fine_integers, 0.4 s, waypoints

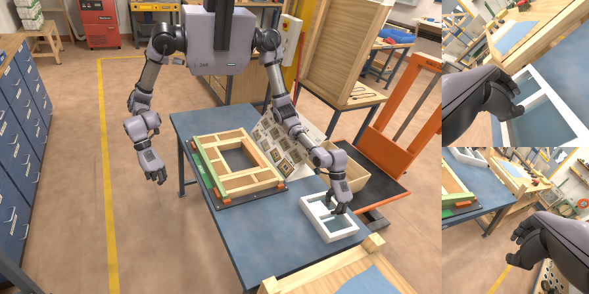R 400 -291 161, 0 0 -100, 87 50 0, 29, tips 15 25 124, 22 69 126, 5 68 125, -11 40 66, -27 38 60. L 590 422 65, 0 0 -100, -99 -11 0, 23, tips 15 -28 124, 22 -66 125, 5 -66 125, -11 -40 66, -27 -38 60. Base. Camera 1098 -242 894, -74 21 -64, 21 97 8
40037,-29096,16101,-15663,-27187,23,2851,1531,2485,12403,2240,6855,12555,500,6819,12498,-1133,4024,6571,-2710,3788,5975,59039,42197,6527,23395,-20914,49,2344,1521,-2767,12422,2216,-6595,12506,500,-6627,12473,-1132,-4020,6585,-2709,-3786,5978,0,0,0

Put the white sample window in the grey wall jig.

40032,-29110,16102,-15663,-27187,26,2858,1530,2495,12403,2244,6928,12535,500,6860,12481,-1152,4012,6524,-2713,3785,5940,58989,42119,3217,23400,-20917,43,2366,1526,-2739,12428,2198,-6601,12504,500,-6631,12470,-1135,-4027,6585,-2712,-3792,5978,-21,-23,-1
